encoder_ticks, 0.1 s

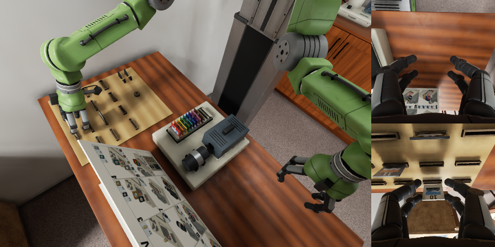R joints -5 19 27 33 19 -73 -65, 650 -152 70, 30 1 -95, -1 100 1, 45, tips 19 -31 146, 18 31 146, -18 32 147, -18 -32 147. L joints 54 -25 37 95 53 -138 -92, 259 444 151, 0 0 -100, 0 100 0, 67, tips 18 41 146, 18 -41 146, -18 -41 146, -18 41 146. Torso joints 807. Base. Camera 600 329 623, -39 -39 -83, -78 62 8
1991,2263,2356,2428,2264,1221,1313,45,19,-31,146,18,31,146,-18,32,147,-18,-32,147,2666,1769,2471,3130,2647,476,1006,67,18,41,146,18,-41,146,-18,-41,146,-18,41,146,807,0,0,2048

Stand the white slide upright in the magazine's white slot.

1968,2158,2452,2499,2282,1141,1364,46,19,-31,146,18,31,146,-18,31,147,-18,-31,146,2667,1768,2471,3131,2648,476,1005,67,18,42,146,18,-42,146,-18,-42,146,-18,42,146,807,0,0,2048
